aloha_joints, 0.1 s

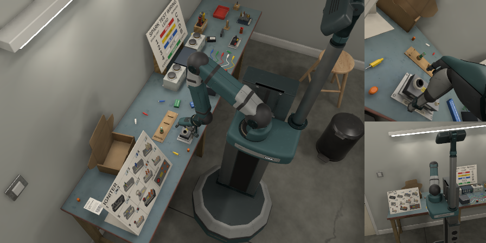R joints 101 60 135 -54 -7, 2 -366 72, -8 -1 -100, -9 -100 2, 70, tips 16 -11 123, 16 105 124, 6 44 74. Torso joints 791. Base. Camera 933 35 1614, -52 -24 -82, -41 91 0
[1.756, 1.051, 2.362, -0.939, -0.123, 0.73, 0.016, -0.011, 0.123, 0.016, 0.105, 0.124, 0.006, 0.044, 0.074, 0.791, 0.000, 0.000, 0.000]

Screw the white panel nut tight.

[1.752, 1.041, 2.364, -0.925, -0.150, 0.71, 0.016, -0.004, 0.123, 0.016, 0.100, 0.124, 0.006, 0.044, 0.074, 0.791, 0.000, 0.000, 0.000]
